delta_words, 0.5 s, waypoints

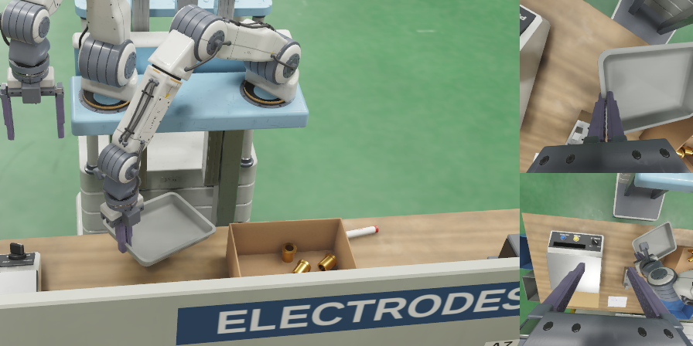R -318 1078 1271, 0 100 0, 98 0 18, 80. L -152 1368 1264, 4 100 4, 72 -5 69, 2. Camera 1485, 7 67 74, 100 -10 0

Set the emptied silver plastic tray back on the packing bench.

R right 0 L left 12 down 95 away 3 tipaway 5 ccw 4 tipright 6 close 2
